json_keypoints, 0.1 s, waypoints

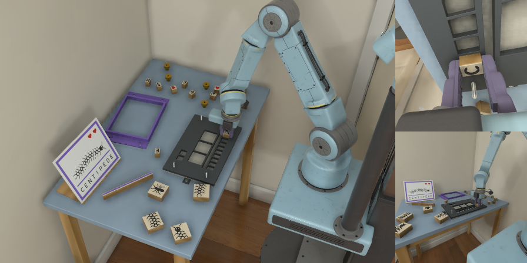R 412 -56 32, 0 0 -100, 100 1 0, 23. Base. Camera 34 1140 1331, 27 -64 -72, -92 -39 0
{"arm": {"points": [412.4, -56.0, 152.4, 390.9, -55.7, 32.4, 434.1, -55.4, 32.5]}, "base": [0.0, 0.0, 0.000]}

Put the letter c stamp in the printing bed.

{"arm": {"points": [412.8, -56.9, 153.2, 402.6, -56.2, 33.2, 422.6, -56.3, 33.2]}, "base": [0.0, -0.4, 0.000]}
